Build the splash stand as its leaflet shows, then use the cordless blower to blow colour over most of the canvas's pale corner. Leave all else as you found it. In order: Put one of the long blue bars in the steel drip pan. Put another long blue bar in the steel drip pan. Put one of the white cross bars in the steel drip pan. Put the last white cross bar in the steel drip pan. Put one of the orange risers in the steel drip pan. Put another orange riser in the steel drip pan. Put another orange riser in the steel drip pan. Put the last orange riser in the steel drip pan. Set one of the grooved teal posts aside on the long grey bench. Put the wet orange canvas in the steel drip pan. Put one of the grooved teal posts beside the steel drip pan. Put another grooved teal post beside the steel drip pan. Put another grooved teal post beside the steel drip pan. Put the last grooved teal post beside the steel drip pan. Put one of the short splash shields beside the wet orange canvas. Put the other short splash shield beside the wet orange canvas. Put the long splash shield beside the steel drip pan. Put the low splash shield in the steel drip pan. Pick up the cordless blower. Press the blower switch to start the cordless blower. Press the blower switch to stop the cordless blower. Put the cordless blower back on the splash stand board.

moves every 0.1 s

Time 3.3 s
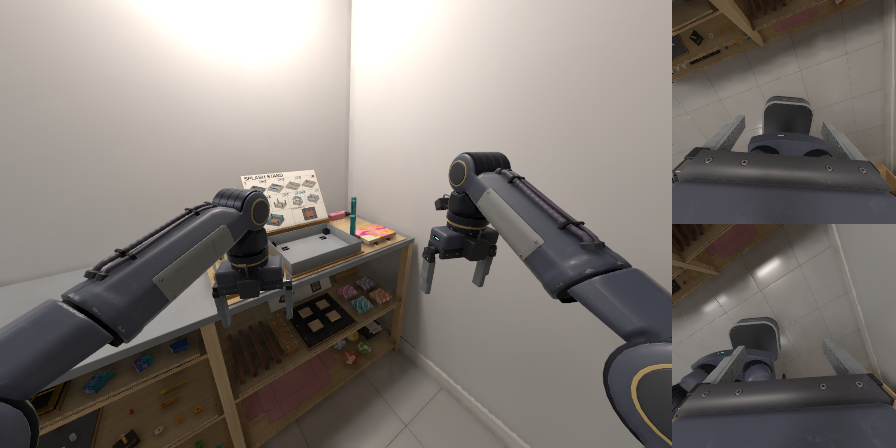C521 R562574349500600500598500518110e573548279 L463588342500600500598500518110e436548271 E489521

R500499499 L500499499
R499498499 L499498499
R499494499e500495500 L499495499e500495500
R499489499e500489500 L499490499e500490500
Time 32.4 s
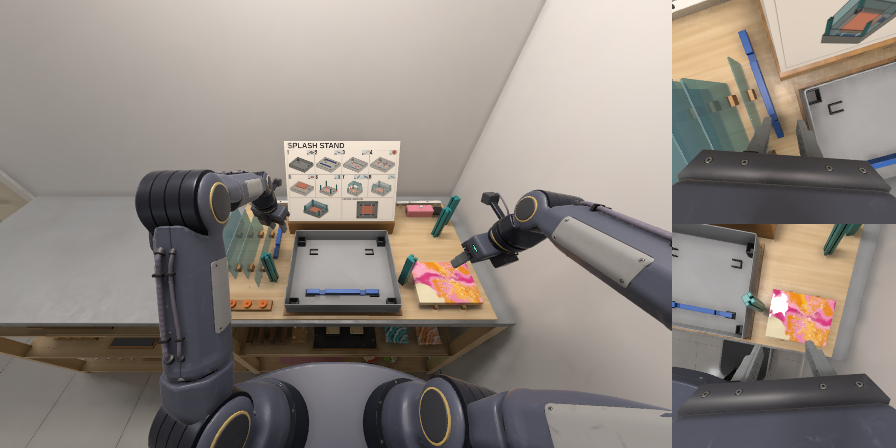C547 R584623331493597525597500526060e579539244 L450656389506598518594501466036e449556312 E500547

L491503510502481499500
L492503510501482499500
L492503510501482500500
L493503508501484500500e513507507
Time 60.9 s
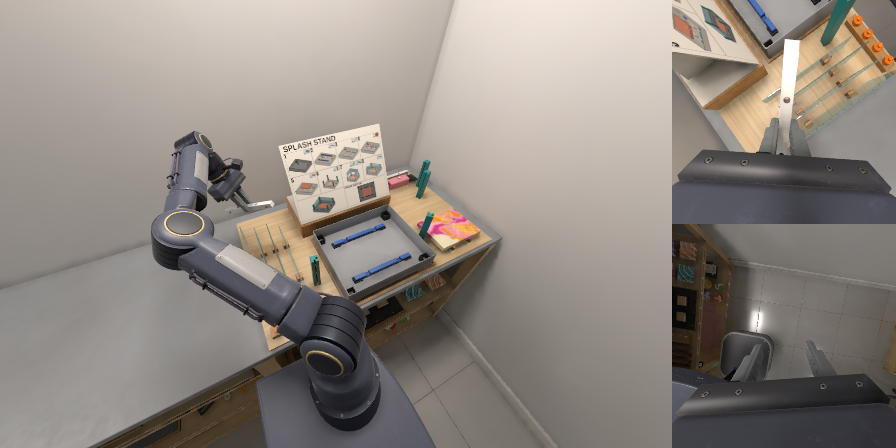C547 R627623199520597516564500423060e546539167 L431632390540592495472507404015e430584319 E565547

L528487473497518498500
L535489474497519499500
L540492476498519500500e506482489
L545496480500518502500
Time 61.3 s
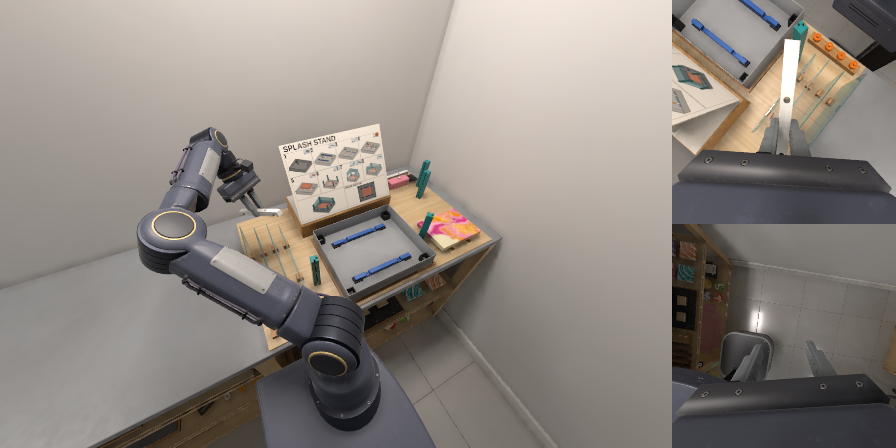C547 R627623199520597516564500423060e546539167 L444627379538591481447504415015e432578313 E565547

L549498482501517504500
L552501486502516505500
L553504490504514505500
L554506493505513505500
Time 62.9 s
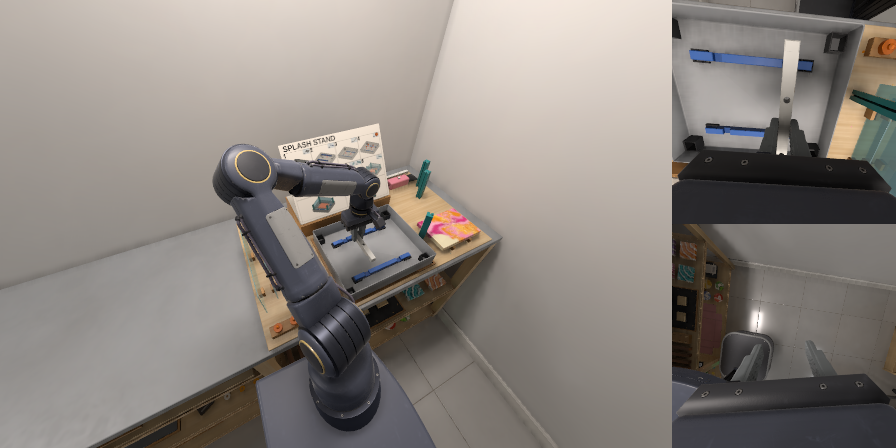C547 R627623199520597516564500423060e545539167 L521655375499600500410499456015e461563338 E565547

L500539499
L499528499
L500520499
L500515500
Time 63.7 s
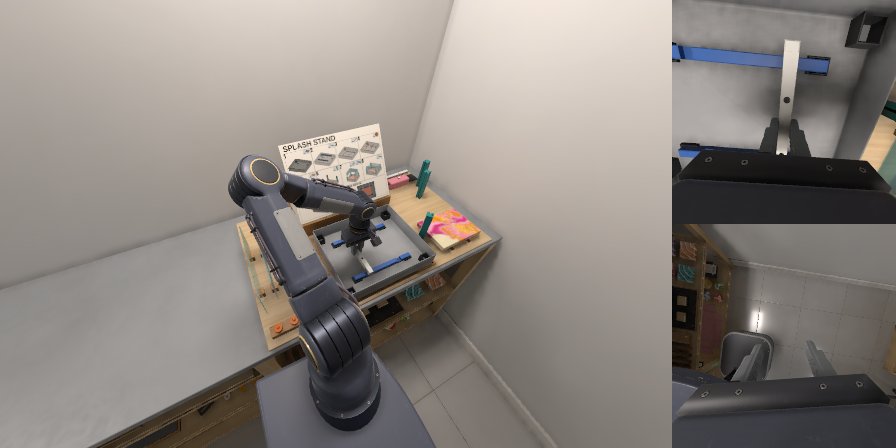C547 R627623199520597516564500423060e545539167 L521673375500600500410500456015e461573346 E565547

hold
hold
L500499499
hold
L499500499
hold
hold
L500499499
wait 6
L498505499
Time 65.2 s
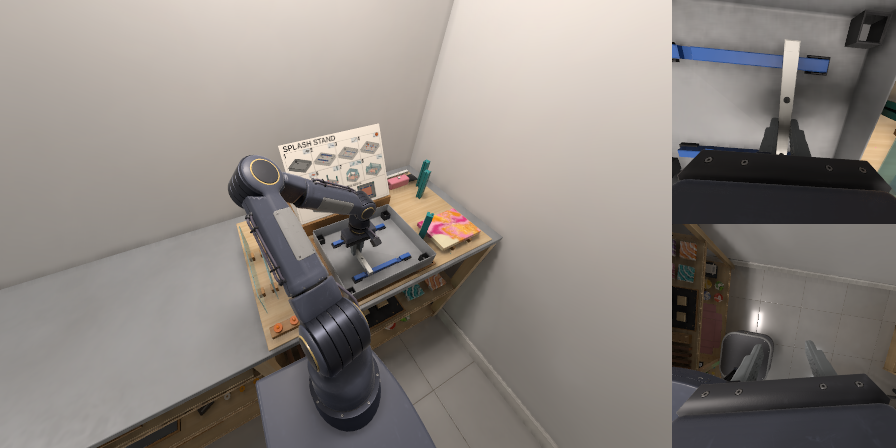C547 R627623199520597516564500423060e545539167 L521673375500600500410500456015e461573346 E565547

L497511498499499499500
L498513498
L499511499500500500500
L500506499
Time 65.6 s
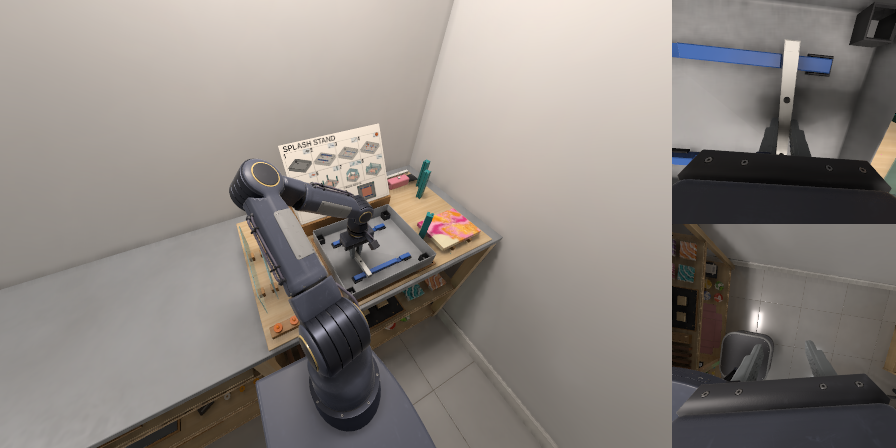C547 R627623199520597516564500423060e545539167 L520678375501600499410500456015e460577348 E565547

L501502499
L501500500
L502500500
L501500500
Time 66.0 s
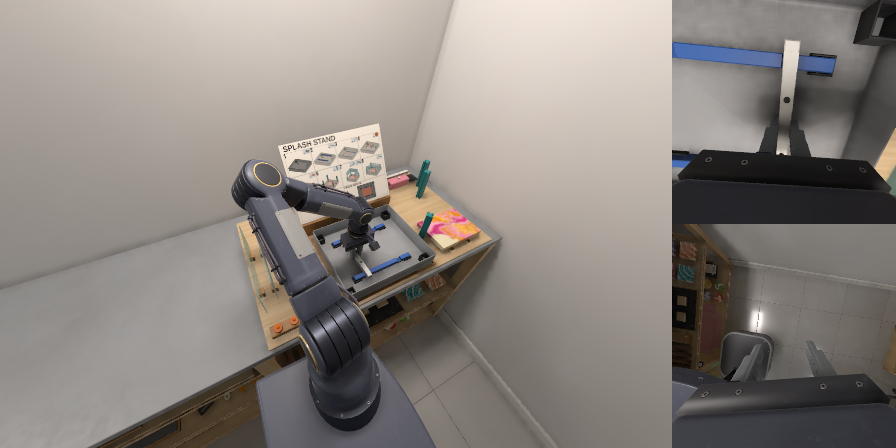C547 R627623199520597516564500423060e545539167 L521679375500600499410500456015e461577349 E565547

L501500500
L501501500
L501501500
L501503500
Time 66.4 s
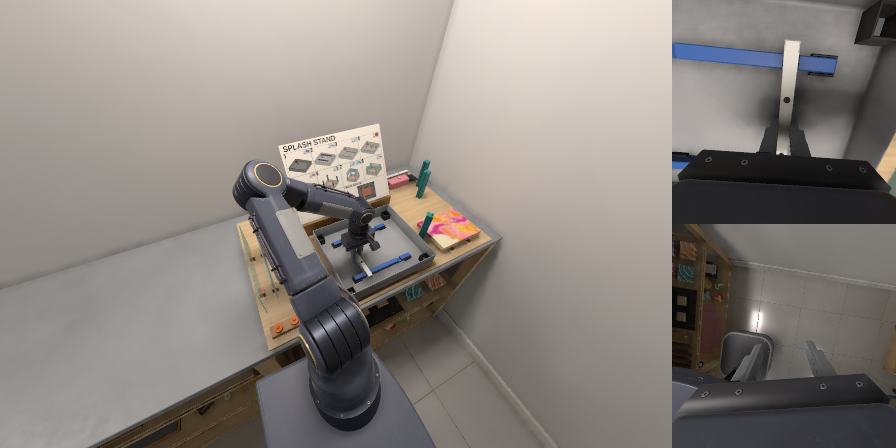C547 R627623199520597516564500423060e546539167 L521679375500600499410500456015e461578350 E565547

L500504499
L500505499
L499503499
L499502499
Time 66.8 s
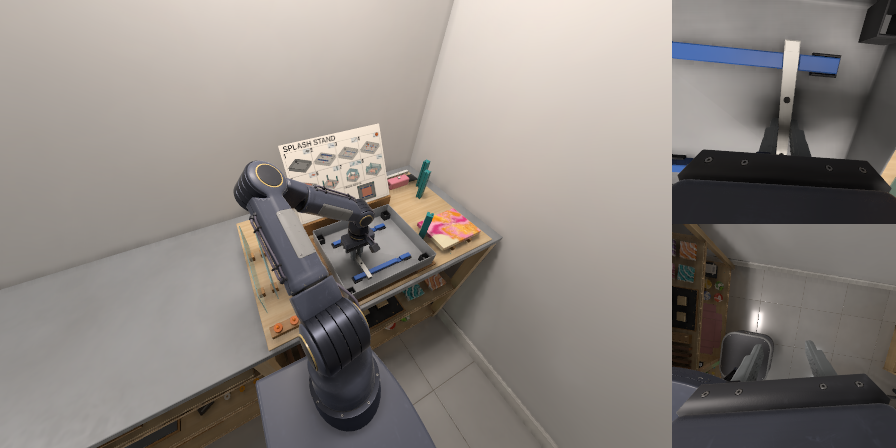C547 R627623199520597516564500423060e545539167 L521681375500600500410500456015e461579350 E565547

hold
hold
L499501499500500500517
hold
hold
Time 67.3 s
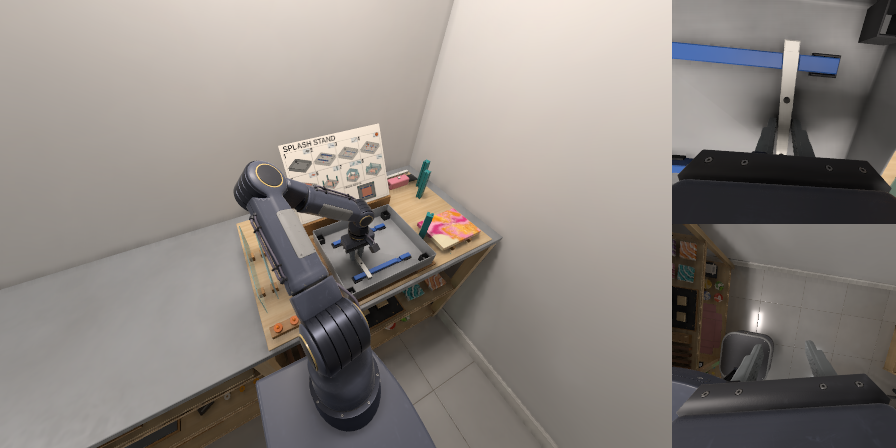C547 R627623199520597516564500423060e545539167 L521681375500600500410500456029e461579350 E565547

hold
hold
hold
L500493499
L500482499
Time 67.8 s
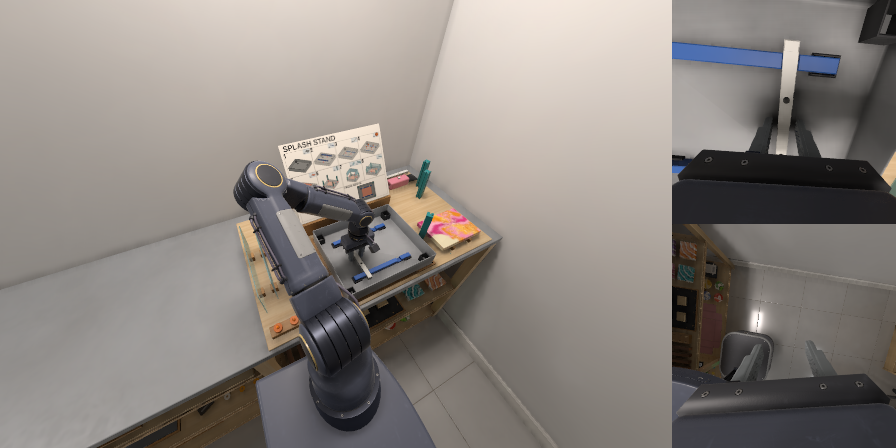C547 R627623199520597516564500423060e545539167 L521681375500600500410500456032e461578350 E565547

L502471497500498499500
L506465494499495499500
L510465491499491498500
L513470490498487497500e507477486
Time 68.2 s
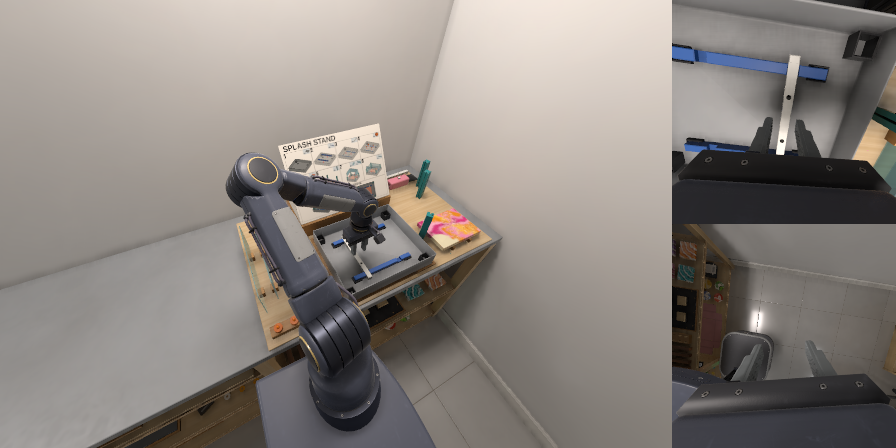C547 R627623199520597516564500423060e545539167 L523668373502600499413501450032e461570344 E565547

L515475488498483497500e508479487
L517477487498482497500
L517477486498482497500
L517477487498483496500
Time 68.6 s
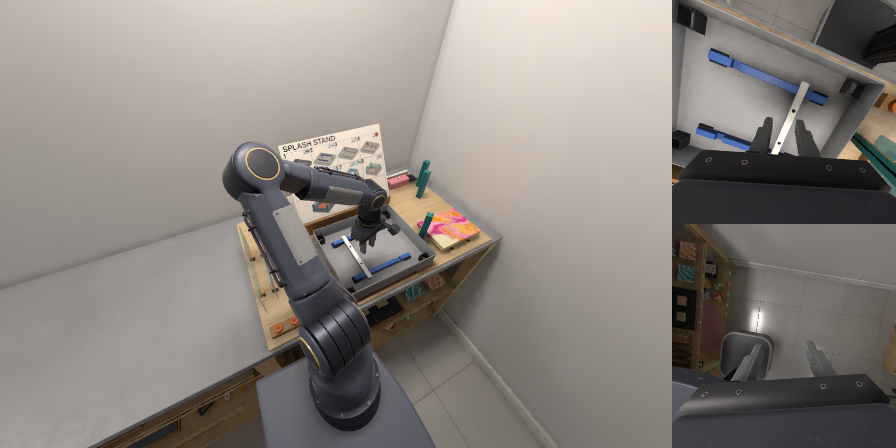C547 R627623199520597516564500423060e545539167 L530658368507600497429503430032e465562338 E565547

L518477487498482496500
L517478486498482497500
L517478486498483497500
L517477486498483496500
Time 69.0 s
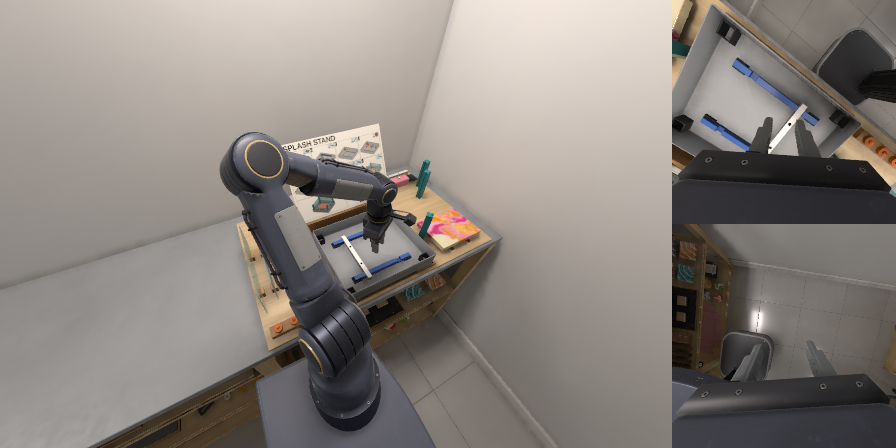C547 R627623199520597516564500423060e545539167 L537648363512599497449504414032e469554332 E565547

L518477487498482496500
L518477487498482497500
L517478487498483497500
L517478487499483496500
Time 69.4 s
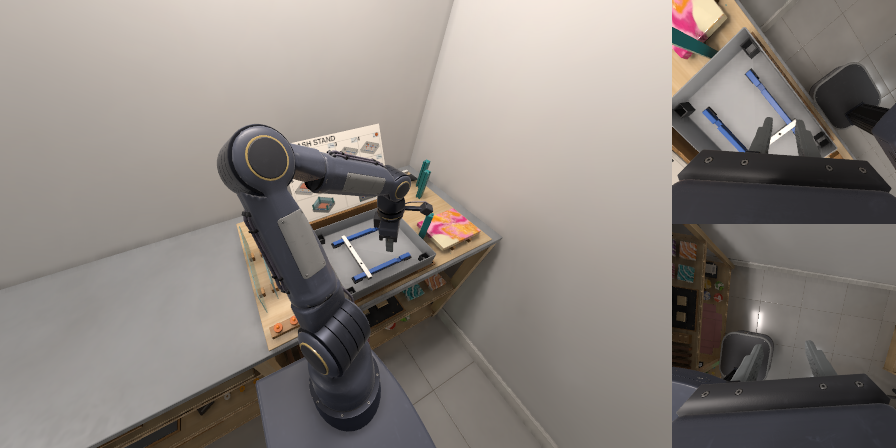C547 R627623199520597516564500423060e545539167 L545639357517598499473503404032e473547324 E565547

L517478487499483496500
L516477487498483496500
L516477487498483496500
L516478487498483497500
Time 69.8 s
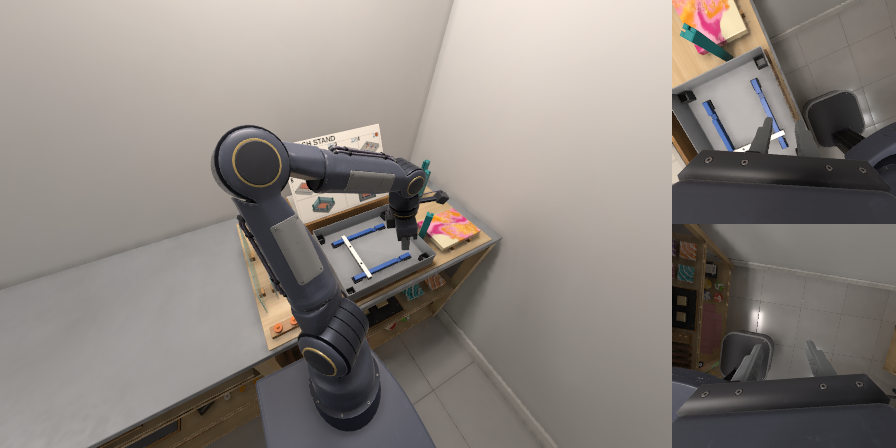C547 R627623199520597516564500423060e545539167 L552629352523597502498502400032e472546320 E565547

L514481489498485497500
L511485492498488498500
L507490495499492498500
hold
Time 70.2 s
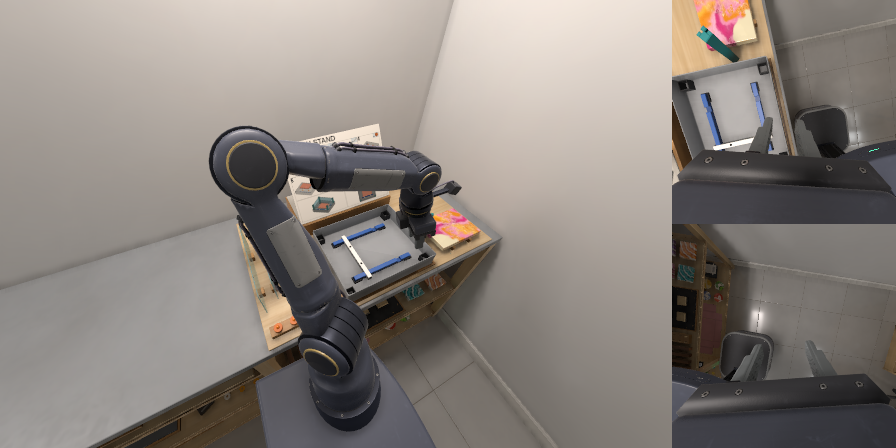C547 R627623199520597516564500423060e545539167 L557623349525597504515500401032e472546319 E565547

L500499499
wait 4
L499500500
hold
hold
hold
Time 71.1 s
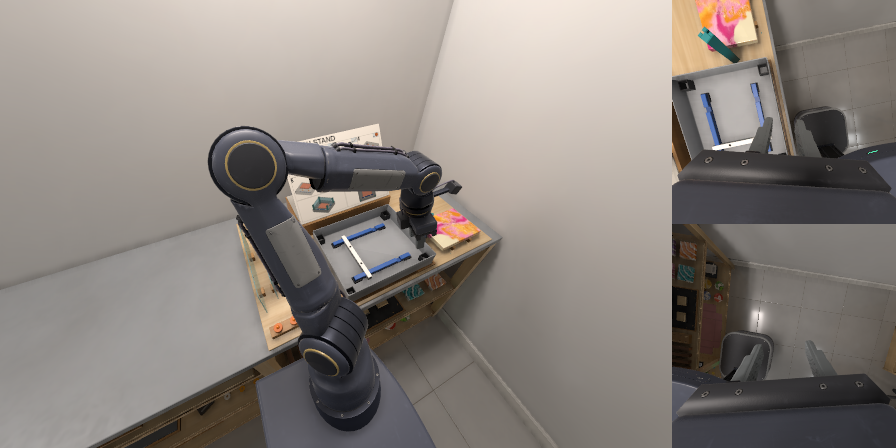C547 R627623199520597516564500423060e545539167 L557623348526597504517500401032e472546319 E565547

B502497505
B509487519
B517474537
B524464552
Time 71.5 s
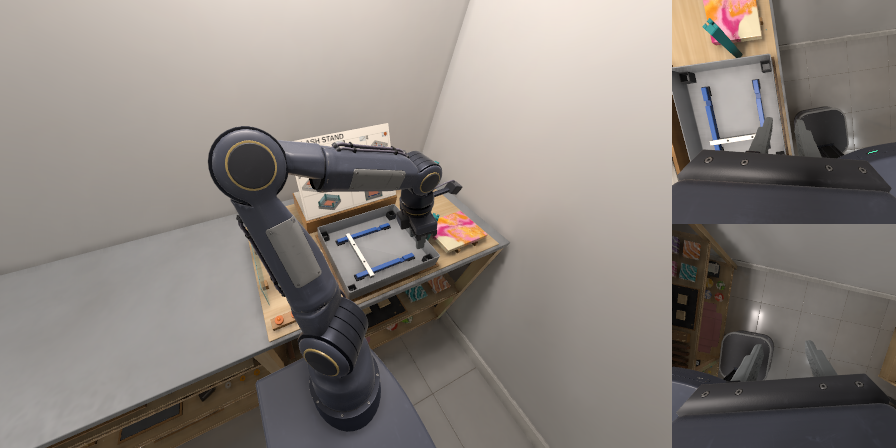C547 R627623199520597516564500423060e543539167 L558623348526597504517500401032e472546321 E565547

B527462556
B525464553
B518473539
B509486521
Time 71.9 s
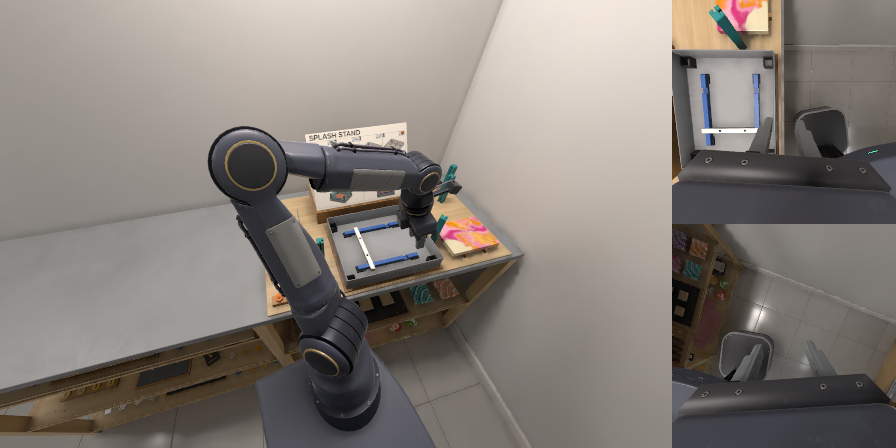C547 R626623199519597517564500423060e543539168 L557623349525597504517500401032e470546321 E565547

B503496509
B501499509
B502497517
B504495525
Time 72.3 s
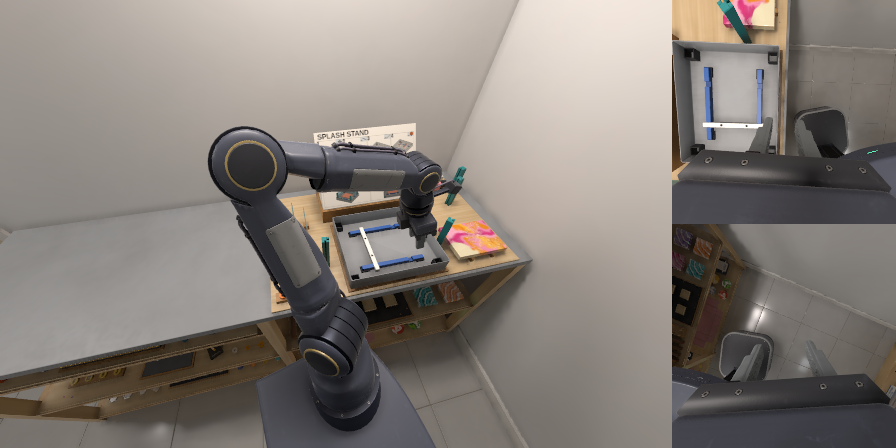C547 R627623199520597516564500423060e545539167 L558623348526597504517500401032e472546320 E565547

B506492533
B507491540
B508489548
B508488554
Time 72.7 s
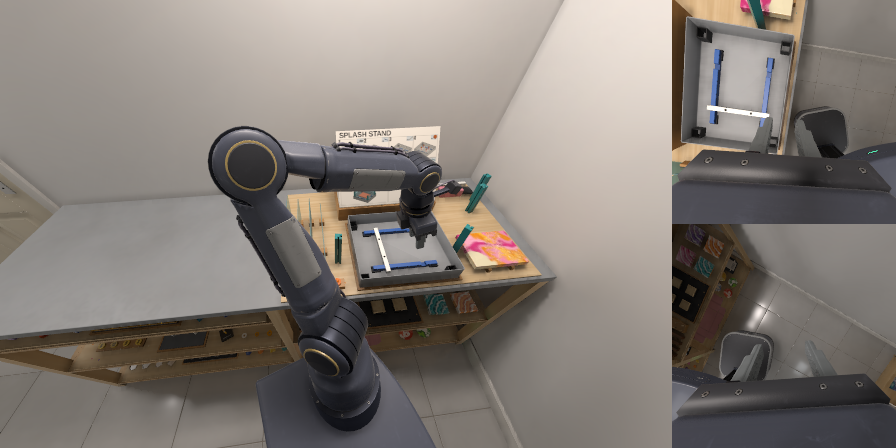C547 R627623199520597516564500423060e543539167 L557623348526597504517500401032e473546321 E565547

B509487561
B510486565
B512485570
B513484576
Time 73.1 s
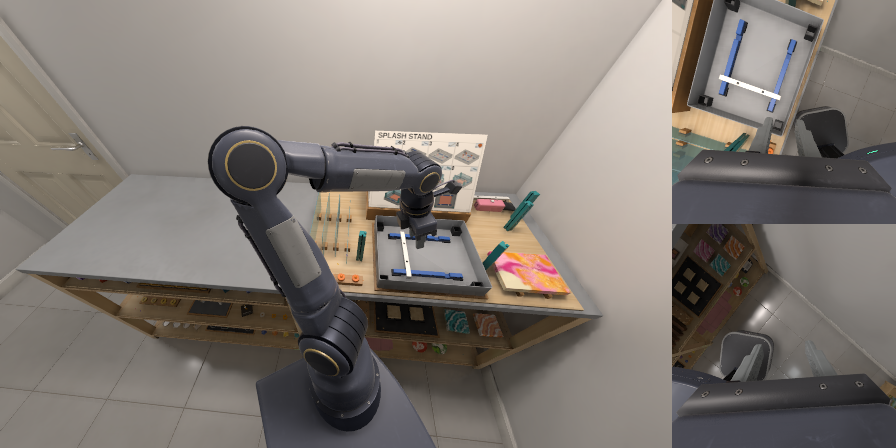C547 R627623199520597517564500423060e543539167 L557623348526597504517500401032e473546321 E565547

B513483578
B513482582
B514482586
B514482585
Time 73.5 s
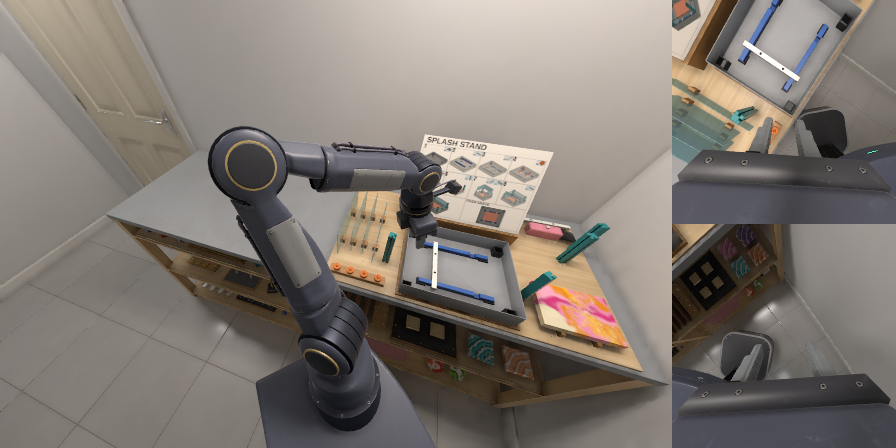C547 R627623199520597517564500423060e542539167 L557623348526597504517500401032e473546322 E565547

B514481586
B514482585
B514482585
B514482585
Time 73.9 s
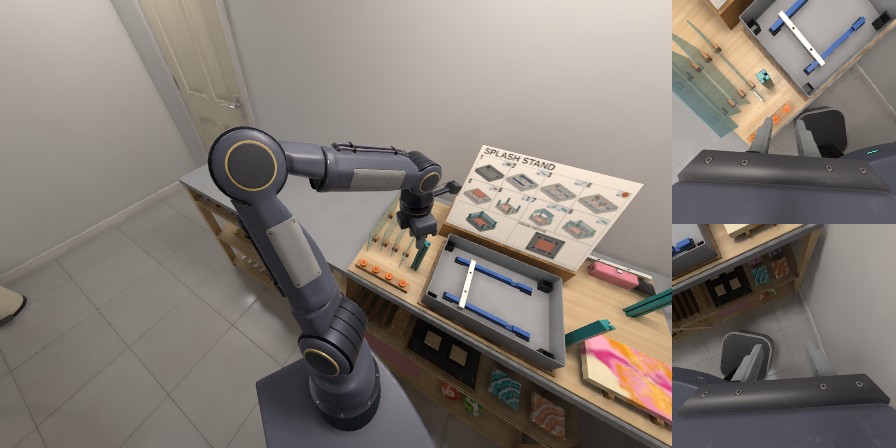C547 R627623199520597516564500423060e542539167 L557623348526597504517500401032e473546321 E565547

B514482582
B514483580
B512484573
B511485569
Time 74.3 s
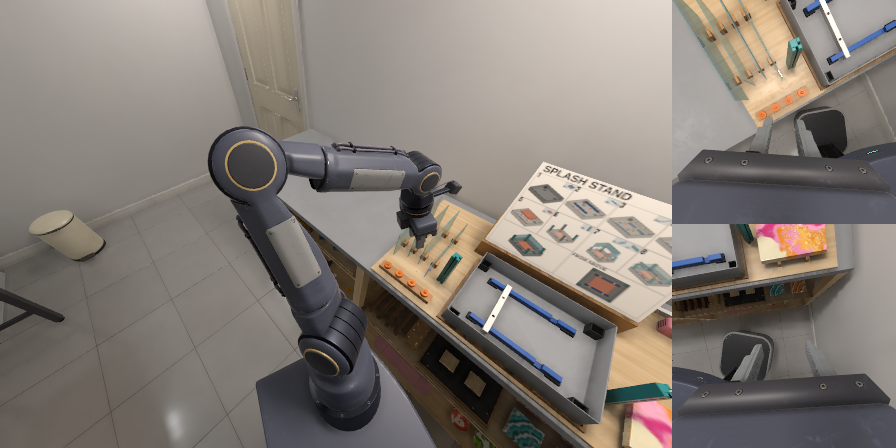C547 R627623199520597516564500423060e542539167 L557623348526597504517500401032e473546321 E565547

B510486566
B509487558
B508489552
B508490548
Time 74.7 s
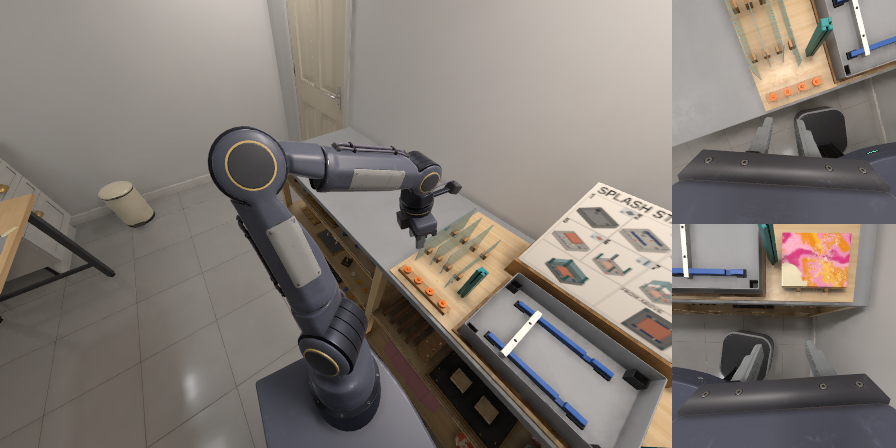C547 R627623199520597517564500423060e544539167 L557623348526597504517500401032e472546321 E565547

B507491540
B505492532
B503495524
B502497516
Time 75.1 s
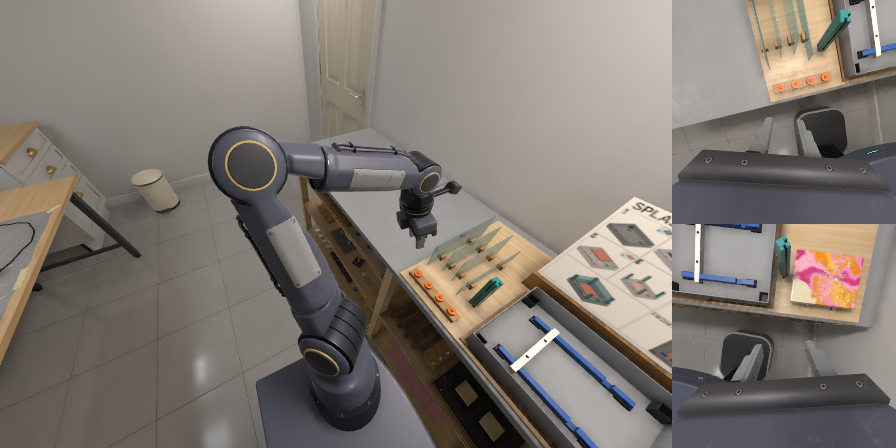C547 R627623199520597517564500423060e545539167 L557623348526597504517500401032e472546320 E565547

B502498508
B500499504
B499498508
B497496517
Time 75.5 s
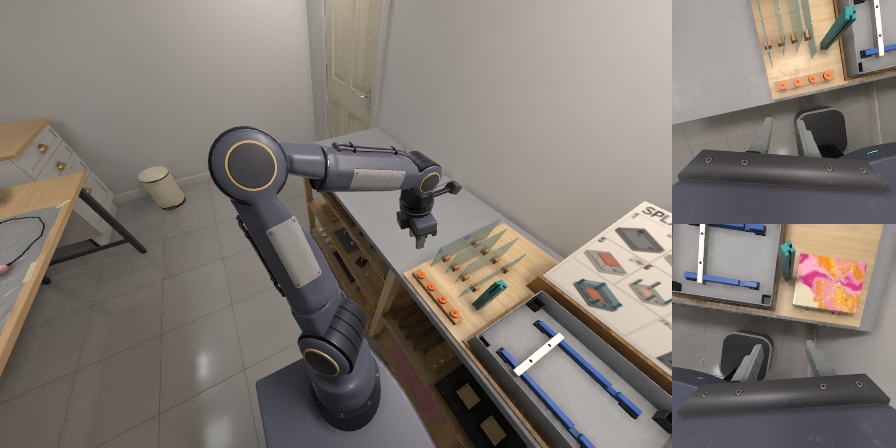C547 R627623199520597516564500423060e545539167 L557623348526597504517500401032e472546320 E565547

B497494525
B495492533
B494490541
B493488549
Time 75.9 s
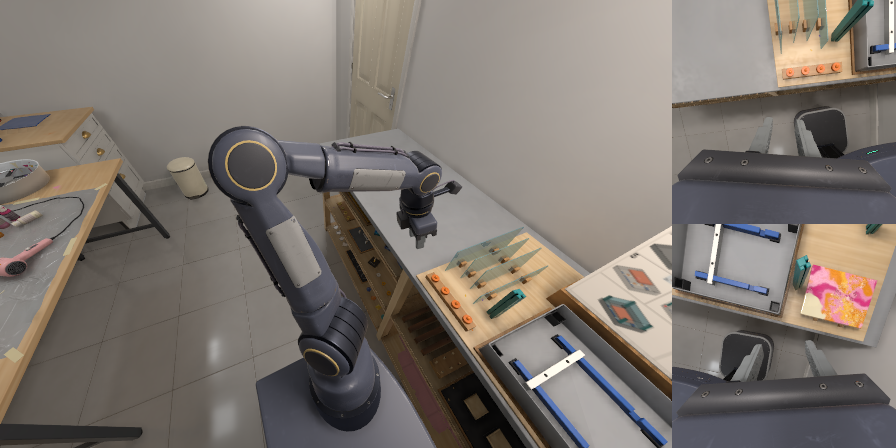C547 R627623199520597516564500423060e545539167 L557623348526597504517500401032e471546319 E565547

B493486555
B492485560
B492484566
B491483571
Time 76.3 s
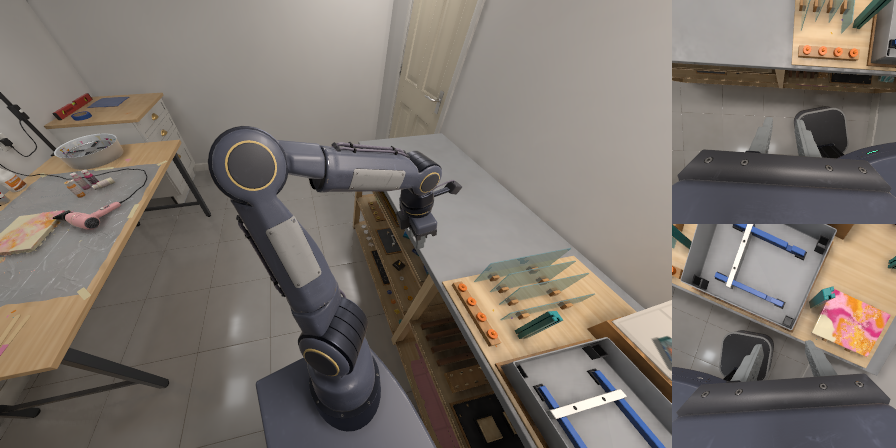C547 R627623199520597516564500423060e544539167 L557623348526597504517500401032e474546321 E565547

B490481575
B489480581
B490480582
B489479586
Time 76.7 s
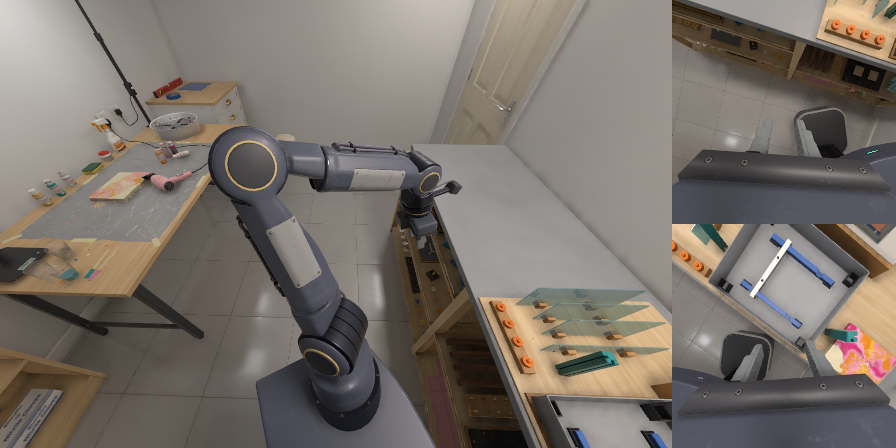C547 R627623199520597516564500423060e546539167 L557623348526597504517500401032e472546319 E565547

B489479585
B489478587
B489479585
B489479584
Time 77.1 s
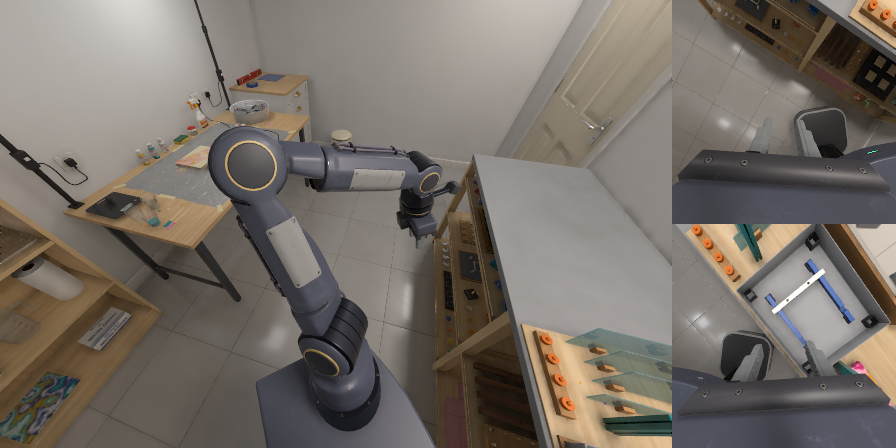C547 R627623199520597516564500423060e544539167 L557623348526597504517500401032e474546322 E565547

B490479583
B490479582
B490481578
B490483573
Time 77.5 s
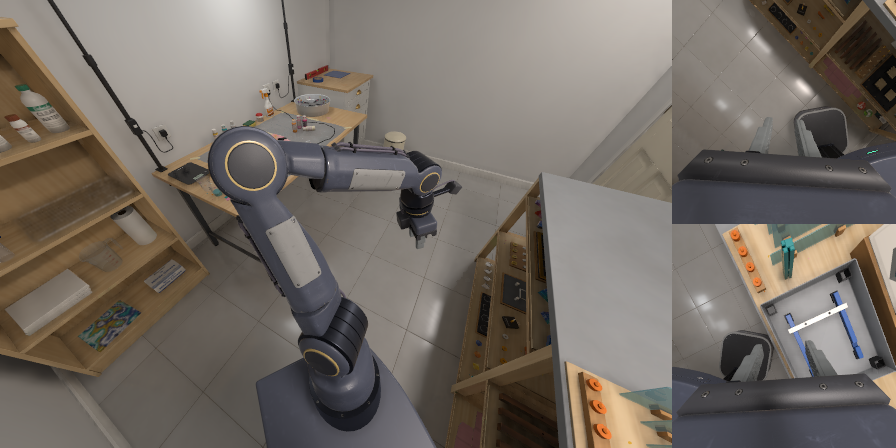C547 R627623199520597517564500423060e544539167 L557623348526597504517500401032e474546322 E565547

B491484568
B492484564
B493486556
B493488550
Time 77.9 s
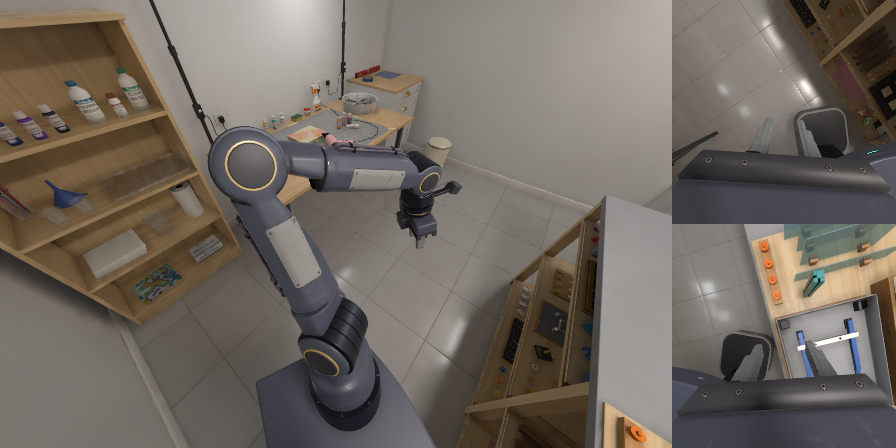C547 R627623199520597516564500423060e544539167 L557623348526597504517500401032e473546321 E565547

B494490543
B495491535
B496493528
B497495520
